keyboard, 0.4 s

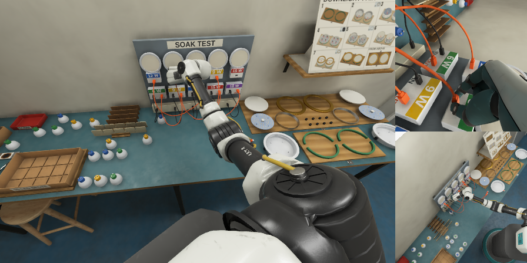R -113 466 734, -11 59 80, -99 3 -17, 0, tips 17 37 124, 19 60 127, 6 45 63, -10 43 56, -22 42 51. Base. Head -36 50. Camera 717, 0 77 64, 100 0 0

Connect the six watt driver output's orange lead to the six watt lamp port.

> d1 r1 w5 k1 j6 x1 thumb 1 6 -3 index 1 -5 -4
